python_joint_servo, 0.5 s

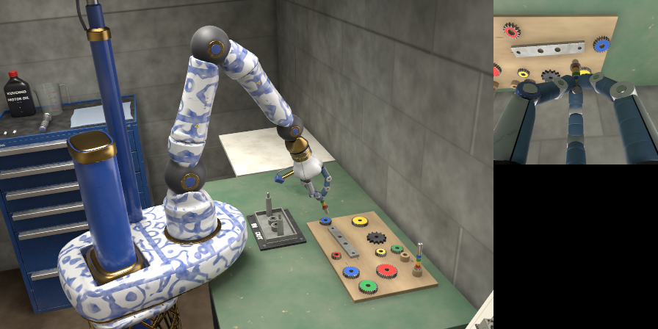R joints 10 11 1 136 1 12 -52, 453 -61 165, 36 -5 -93, 70 68 23, 6, tips 0 -9 146, 10 6 146, -10 6 146. Torso joints 589. Base. Camera -353 -1115 891, 43 80 -42, 86 -50 -7
arm.servo_j([0.174, 0.199, 0.018, 2.373, 0.010, 0.201, -0.906])
arm.gripper.move(0.006)
arm.move_thumb(0.000, -0.009, 0.146)
arm.move_index(0.010, 0.006, 0.146)
arm.move_middle(-0.010, 0.006, 0.146)
torso.move(0.589)
base.move(0.000, 0.000, 0.000)

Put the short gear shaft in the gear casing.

arm.servo_j([-0.100, 0.148, 0.043, 2.453, -0.029, 0.306, -0.576])
arm.gripper.move(0.000)
arm.move_thumb(0.000, 0.005, 0.137)
arm.move_index(-0.009, -0.005, 0.134)
arm.move_middle(0.009, -0.005, 0.134)
